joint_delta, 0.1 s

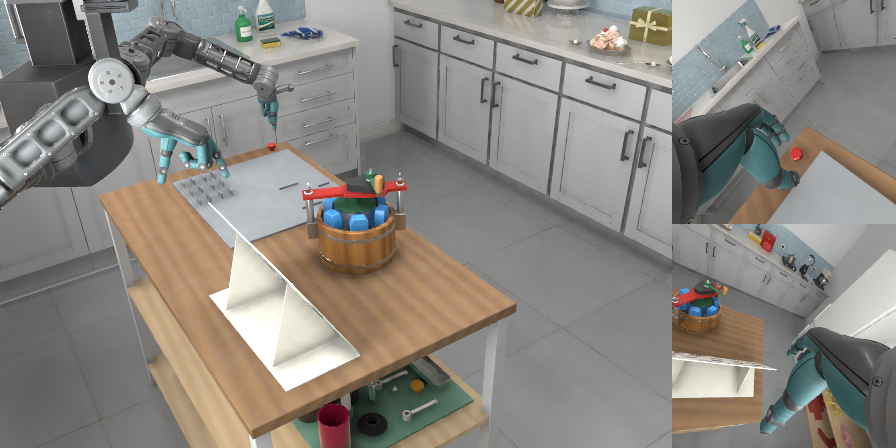R joints 93 96 -58 123 -82 85 -160, 399 -401 494, 0 0 -100, 98 18 0, 72, tips 15 -12 123, 16 105 124, 7 44 75, -10 40 66. L joints 68 97 -97 93 53 -73 115, 323 736 129, 0 0 -100, 24 -97 0, 50, tips 15 -14 124, 24 -79 125, 7 -80 125, -10 -40 66. Torso joints 478. Base. Camera 783 -1483 1035, -10 85 -51, 99 8 -6

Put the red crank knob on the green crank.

R500500500500500500500499t500500500i500500500m500500500r500500499 L467471469414523566514501t500500500i500500500m500500500r500500500 B500500500
